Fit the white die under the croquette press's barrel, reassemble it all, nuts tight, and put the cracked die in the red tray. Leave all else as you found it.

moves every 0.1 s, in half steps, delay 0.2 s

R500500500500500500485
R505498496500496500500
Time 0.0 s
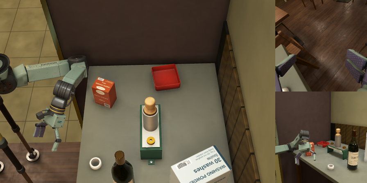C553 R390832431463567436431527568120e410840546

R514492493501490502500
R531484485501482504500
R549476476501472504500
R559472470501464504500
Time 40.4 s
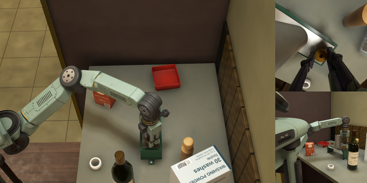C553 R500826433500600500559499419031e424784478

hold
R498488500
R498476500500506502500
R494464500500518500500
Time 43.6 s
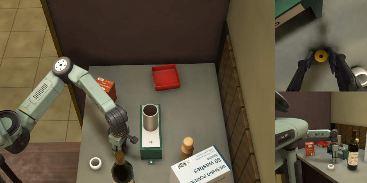C553 R468853437500600500454500411041e408800505

R500484500
R500466502
R501442512500504500500
R502422524500510500500e488476499
R501416548500512500500e478478506
R501422570500512502500e469482514
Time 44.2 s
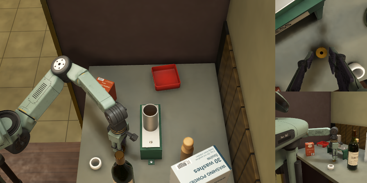C553 R468846437500600500453500412041e407797504

R504432586500512502500
R512442591502514500500
R534452592502514500500
R556462584500514500500
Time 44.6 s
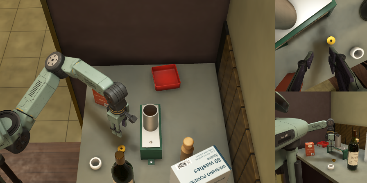C553 R468829451500600499445499417041e401793507

R577476569500514500500
R590486558502514500500
R595494543504514500500
R591498534502512498500
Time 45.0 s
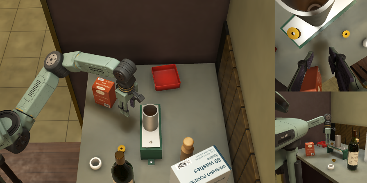C553 R479820469500600499436499423041e403792505

R570500521502508498500
R547502513502504498500
R524502504
R508502499502502498500
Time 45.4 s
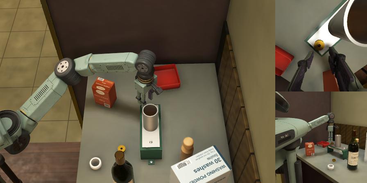C553 R497819477499600499430498429041e416791494

hold
hold
R502504498502504500500
R502510494502510500500
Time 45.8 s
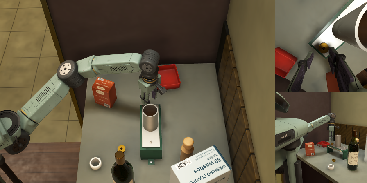C553 R500819478500600500429499430041e418792492

R501518488500518500500
R499522486500524500500
R499526488500526500500
R500526494498524500500
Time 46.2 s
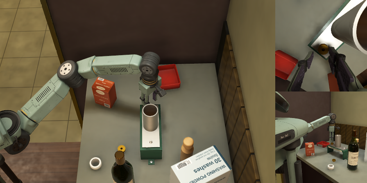C553 R500821476500600500424500435041e418792493

R500522498498518500500
R500516500500512500500
hold
R500502500500502500500
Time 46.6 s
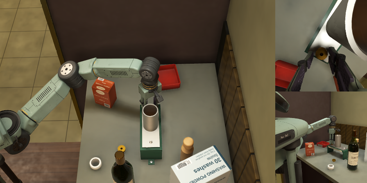C553 R500827475500600500414500449041e417795495

hold
R500500500500500500460
hold
hold
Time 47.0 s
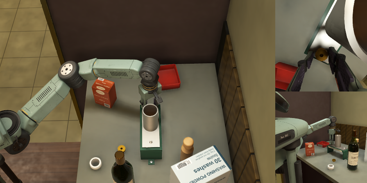C553 R500828475500600500412500452041e417796495

hold
hold
hold
hold
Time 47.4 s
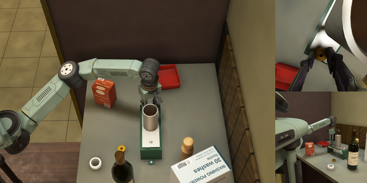C553 R500828475500600500412500452032e417796495

hold
hold
hold
R502500500500476498500
R502500502500450498500
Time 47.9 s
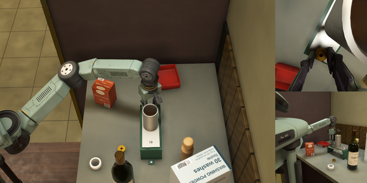C553 R500828475500600500412500452032e417796495

R502500502500424500500
R502500502500404500500
R502500502500394500500
R500500502500390500500
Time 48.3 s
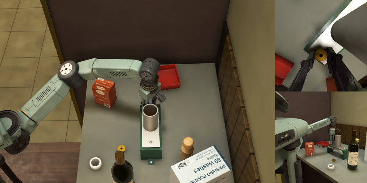C553 R500828475500600500433500426031e417795495

R500500502500390500500
R500500502500392500500
R500500502502392500500e498494498
R500500502502390500500
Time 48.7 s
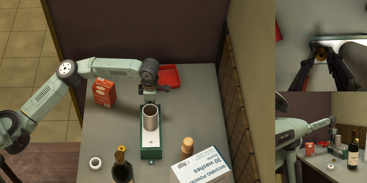C553 R500828475500600500506500400031e416793495

R500500500500392500500
R500500500500392500500
R500500500502392500500
R500500500500394500500
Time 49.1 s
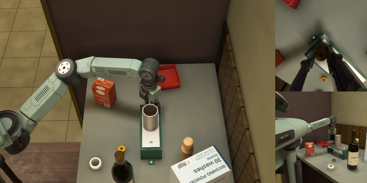C553 R500828475500600500577500436031e415791494

R500500500500392500500
R500500500500392500500
R500500500500394500500
R500500500500394500500
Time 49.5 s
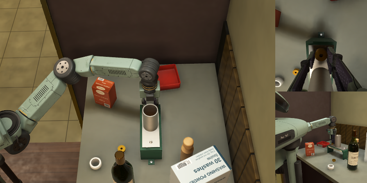C553 R500828475500600500599500512031e414788494

R500500500500412500500
R500500500500438500510
R500500500500468500500
hold
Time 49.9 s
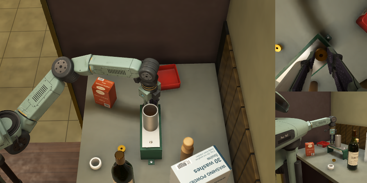C553 R500828475500600500566500576031e413785492

hold
hold
hold
R500500500500522500500
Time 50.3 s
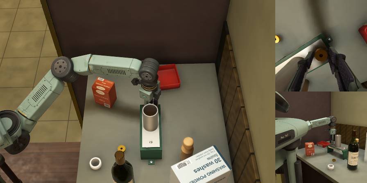C553 R500828475500600500554500584041e413784492

R500500500500548500500
R500500500500576500500
R500500500500598500500
R500500500500610500500
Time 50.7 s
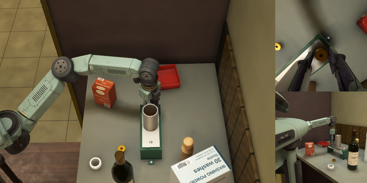C553 R500827475500600500573500569041e413785492

R500500500500612500500
R500500500500610500500
R500500500502610500500
R500500500502610500500
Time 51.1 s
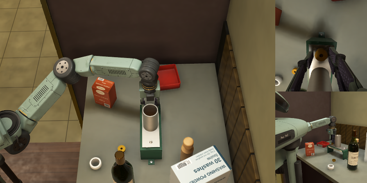C553 R500827475500600500600500494041e414788494

R500500500500608500500
R500500502500612500500
R500500502500610500500
R500500500500610500500
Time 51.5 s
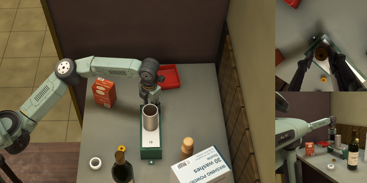C553 R500827475500600500563500423041e415791494

R502500498500612500500
R500500498500610500500
R500500500500608500500
R500500502502610500500
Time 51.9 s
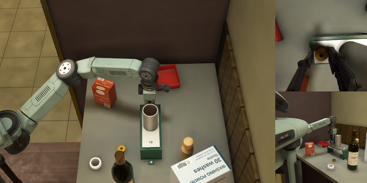C553 R500827475500600500486500401041e416793495

R502500500500612500500
R500500498500610500500
R500502500500612500500
R500502500500608500500e500498500
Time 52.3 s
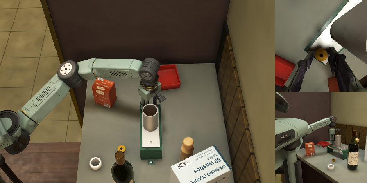C553 R500827475500600500417500444041e417795495

R500500500500608500500
R500498500502610500500
R500500500500612500500
R500500498500612500500
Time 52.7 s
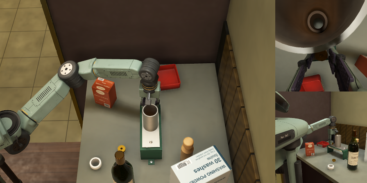C553 R500827475500600500402500522041e417796495

R500500498500612500500e500500500
R500500500500610500500e496486498
R500500500500606500500
R498500500500586500500
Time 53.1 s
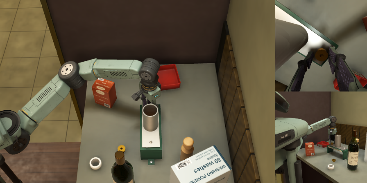C553 R500828474500600500451500587041e417797495

R498502500500558500460
R500500500500512500500
R500498500500466500500
R500498500500426500500
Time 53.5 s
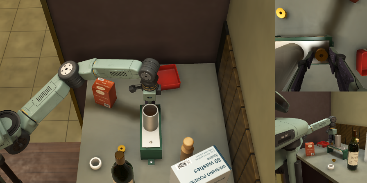C553 R500828474500600500503500600040e417796495

R500500498500400500500
R500500500500390500500
R500500500500390500500
R500500500500390500500
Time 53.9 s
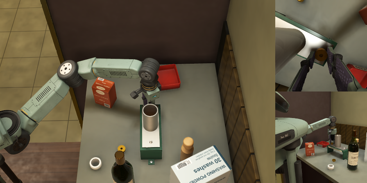C553 R500827475500600500446500584031e417795495

R502500500500390500500
R502500500500392500500
R500500500500390500500
R500500500500390500500
